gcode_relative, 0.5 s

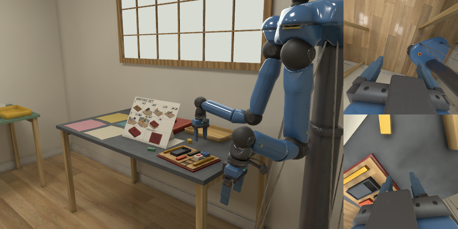R 448 -373 72, 0 0 -100, -86 -51 0, 48. L 305 377 124, 14 -8 -99, -47 -88 1, 94. Base. Camera 371 1326 654, 14 -96 -25, -99 -14 -2

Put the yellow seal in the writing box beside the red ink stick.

T1 G91 G1 X51.0 Y-77.0 Z-1.9 A0.1 B-0.2 C-9.2 S47.9
